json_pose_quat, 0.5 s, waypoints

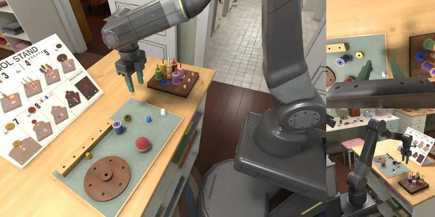R 577 53 120, 0 0 -100, -11 -99 0, 48. Base. Camera 225 498 541, 34 -62 -71, -90 -42 -6
{"arm": {"position": [0.577, 0.053, 0.120], "rotation": [0.002, 0.998, -0.056, 0.002], "gripper": 0.048}, "base": [0.000, 0.000, 0.000]}

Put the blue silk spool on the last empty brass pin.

{"arm": {"position": [0.578, 0.204, 0.082], "rotation": [0.000, 0.998, -0.065, 0.001]}}
